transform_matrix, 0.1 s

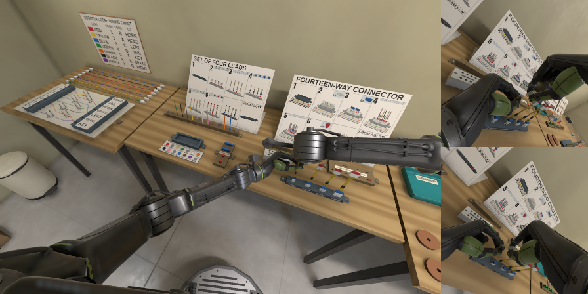R 491 -244 953, 3 -31 -95, 94 -30 13, 0, tips 15 36 125, 16 54 125, 6 45 63, -10 43 56, -22 42 51. L 494 -237 906, -17 -98 -5, -98 17 0, 0, tips 15 -43 124, 23 -52 125, 6 -51 125, -10 -42 57, -22 -41 52. Base. Head 6 49. Camera 102 6 1427, 65 7 -75, 10 -99 0
right matrix: 0.331 0.943 0.033 0.491 0.899 -0.304 -0.314 -0.244 -0.286 0.133 -0.949 0.953; gripper: 0.000; thumb: 0.015 0.036 0.125; index: 0.016 0.054 0.125; middle: 0.006 0.045 0.063; ring: -0.010 0.043 0.056; little: -0.022 0.042 0.051
left matrix: -0.009 -0.985 -0.173 0.494 -0.045 0.173 -0.984 -0.237 0.999 -0.002 -0.045 0.906; gripper: 0.000; thumb: 0.015 -0.043 0.124; index: 0.023 -0.052 0.125; middle: 0.006 -0.051 0.125; ring: -0.010 -0.042 0.057; little: -0.022 -0.041 0.052
base: 0.000 0.000 0.000
head: 0.104 0.850

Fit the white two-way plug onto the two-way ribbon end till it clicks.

right matrix: 0.330 0.943 0.033 0.491 0.900 -0.304 -0.313 -0.245 -0.286 0.133 -0.949 0.957; thumb: 0.016 0.045 0.122; index: 0.018 0.045 0.122; ring: -0.010 0.043 0.057; little: -0.022 0.042 0.052
left matrix: -0.009 -0.985 -0.172 0.494 -0.046 0.173 -0.984 -0.237 0.999 -0.001 -0.047 0.906; thumb: 0.016 -0.049 0.122; index: 0.023 -0.050 0.124; middle: 0.006 -0.049 0.124
